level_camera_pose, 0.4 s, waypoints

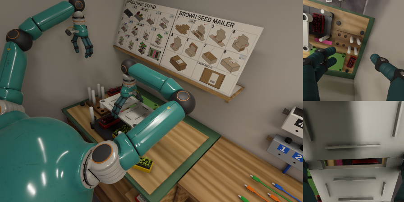R -71 577 752, 0 100 0, -69 0 -72, 126, tips 0 -90 136, 12 90 136, -12 90 136. L -343 374 961, -2 100 0, -84 -2 54, 67, tips 0 42 145, 12 -41 146, -12 -41 146. Base. Camera 768, 5 57 82, 100 -8 0
R482644438500600500431500428126t500500500i500500500m500500500 L414594490498600500416498554067t500500500i500500500m500500500 B500500500

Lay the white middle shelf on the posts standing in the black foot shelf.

R466644439500600501431500428126t500538513i500470512m500470512
